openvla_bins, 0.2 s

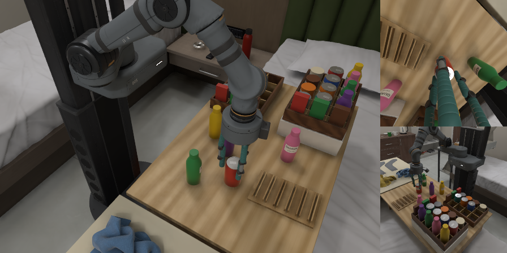R 130 115 879, 0 73 69, -73 46 -49, 58. Base. Camera 1562, 0 -73 -69

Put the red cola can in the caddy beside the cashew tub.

128 128 128 128 129 128 35 128 128 128
